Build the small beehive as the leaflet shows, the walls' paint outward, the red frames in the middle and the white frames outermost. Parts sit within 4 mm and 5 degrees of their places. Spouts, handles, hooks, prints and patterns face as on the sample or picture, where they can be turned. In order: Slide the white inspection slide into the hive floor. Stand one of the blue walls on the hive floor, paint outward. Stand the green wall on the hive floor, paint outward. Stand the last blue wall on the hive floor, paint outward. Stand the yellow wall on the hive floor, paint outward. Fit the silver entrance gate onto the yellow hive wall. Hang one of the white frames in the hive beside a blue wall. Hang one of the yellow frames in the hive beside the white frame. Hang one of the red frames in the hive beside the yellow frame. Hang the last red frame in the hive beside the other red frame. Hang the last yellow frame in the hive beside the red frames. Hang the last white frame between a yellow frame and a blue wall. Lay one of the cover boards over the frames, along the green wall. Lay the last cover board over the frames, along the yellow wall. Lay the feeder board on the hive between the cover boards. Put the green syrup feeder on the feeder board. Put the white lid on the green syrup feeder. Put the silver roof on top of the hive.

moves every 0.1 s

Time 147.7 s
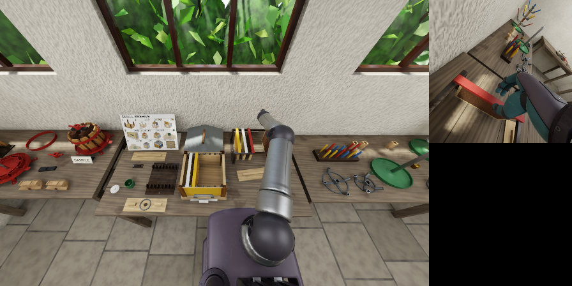C552 R607703427500600500600500501025t515527625i524566625m507567625r490540566l479539560e570608346 E500552

R499520495
R499520496
R500515497
R500508498
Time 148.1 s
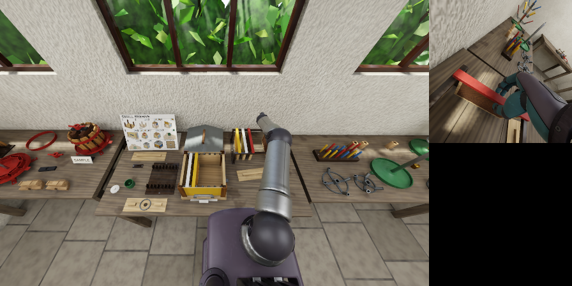C552 R607709426500600500600500499025t515527625i524566625m507567625r490540566l479539560e569613346 E500552

hold
hold
hold
Rt500506500i500496500m500495500
hold
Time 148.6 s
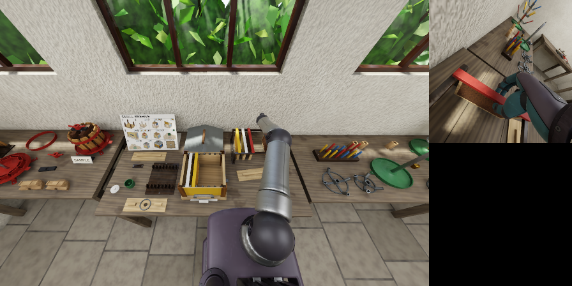C552 R607709426500600500600500499018t515531625i524564625m507564626r490540566l479539560e569614346 E500552

Ri500496500m500495500
Rt500501500i500495500m500501500
Rt500507498i499498500m499497499l500500499
Rt501514495i499496498m499494497r500500497l501500498
